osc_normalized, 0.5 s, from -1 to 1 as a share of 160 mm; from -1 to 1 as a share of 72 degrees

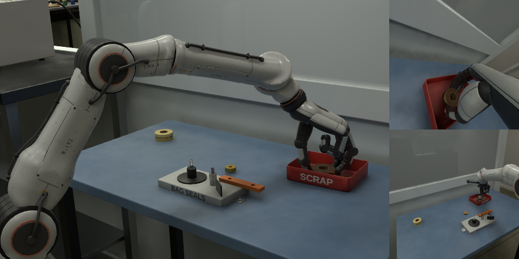R 762 -232 31, 0 0 -100, 77 -64 0, 51, tips 21 30 177, 34 103 178, 9 103 178, -14 61 80, -31 59 72. Base. Camera -379 -959 569, 66 69 -30, 71 -70 -5

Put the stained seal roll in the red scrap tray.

[0.000, 0.000, 0.000, 0.000, 0.000, 0.000, 0.05, -0.001, -0.064, 0.002, 0.000, 0.052, 0.001, 0.000, 0.053, 0.002, 0.003, -0.001, 0.021, -0.004, -0.001, 0.016, 0.000, 0.000, 0.000]
